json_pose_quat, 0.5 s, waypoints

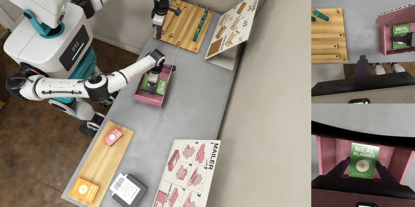R 493 98 25, 0 0 -100, 6 -100 0, 100. L 430 330 161, 0 0 -100, 7 -100 0, 0. Base. Camera 629 -389 959, -9 37 -92, 94 34 5
{"right": {"position": [0.493, 0.098, 0.025], "rotation": [0.001, -0.999, -0.032, 0.002], "gripper": 0.100}, "left": {"position": [0.430, 0.330, 0.161], "rotation": [0.001, -0.999, -0.034, -0.001], "gripper": 0.000}, "base": [0.000, 0.000, 0.000]}

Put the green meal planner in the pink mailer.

{"right": {"position": [0.494, 0.098, 0.017], "rotation": [-0.001, -0.999, -0.032, -0.003], "gripper": 0.112}, "left": {"position": [0.430, 0.329, 0.161]}}
